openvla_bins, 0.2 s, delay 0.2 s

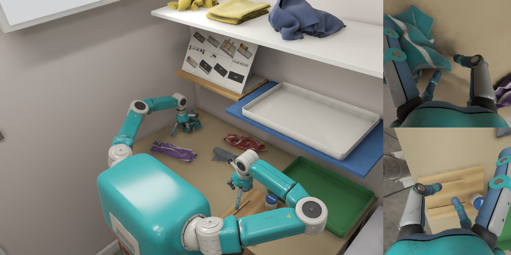R 202 260 1332, -3 63 78, 98 18 -11, 30, tips 0 -22 123, 96 0 108, 0 22 124, -96 0 109. L -39 10 1904, 14 77 62, 54 47 -70, 38, tips 0 25 123, 97 0 108, 0 -26 123, -94 0 110. Base. Camera 1153, -8 -80 -59

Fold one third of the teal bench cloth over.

128 128 128 128 128 128 61 128 128 128 128 128 128 128 128 128 128 128 128 128 128 128 128 128 128 39 128 124 128 128 128 128 128 131 128 128 128 128 128 128 128
